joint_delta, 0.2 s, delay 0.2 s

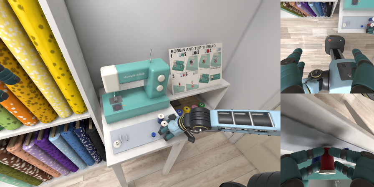R joints 101 88 -130 136 -129 41 122, 402 -244 28, 46 27 -85, -51 86 0, 6, tips 19 -13 106, 19 10 104, -19 20 109, -19 -20 109. L joints -4 144 52 98 -26 107 -41, 302 173 467, 0 0 -100, 0 -100 0, 112, tips 19 66 131, 19 -66 131, -19 -66 131, -19 66 131. Torso joints 593. Base. Head -18 42. Camera 132 -27 560, 71 -23 -67, -31 -95 0

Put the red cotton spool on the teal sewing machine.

R589522627535683649476499t500501499i500500500m500489493r500511493 B500500500 E500500
